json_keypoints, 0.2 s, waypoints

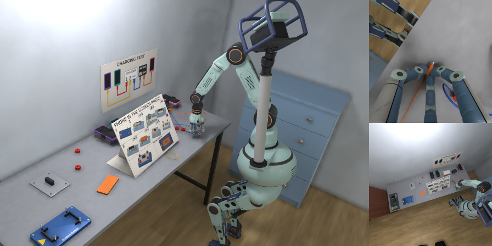R 332 78 24, -11 -1 -99, 98 18 -11, 5, tips 0 -15 147, 7 4 145, -7 5 145. Base. Camera -390 1551 1072, 41 -75 -51, -84 -54 11
{"arm": {"points": [344.7, 79.7, 143.4, 319.9, 75.7, 25.4, 344.3, 80.2, 22.8], "thumb": [0.0, -15.0, 146.8], "index": [6.5, 4.3, 145.3], "middle": [-7.3, 4.5, 145.0]}, "base": [0.0, 0.0, 0.000]}

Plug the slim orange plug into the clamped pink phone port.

{"arm": {"points": [344.9, 79.7, 143.9, 322.5, 76.2, 25.7, 342.0, 79.8, 23.6], "thumb": [0.0, -8.0, 143.8], "index": [4.5, 0.3, 144.3], "middle": [-4.8, 0.7, 143.4]}, "base": [0.2, 0.0, 0.000]}
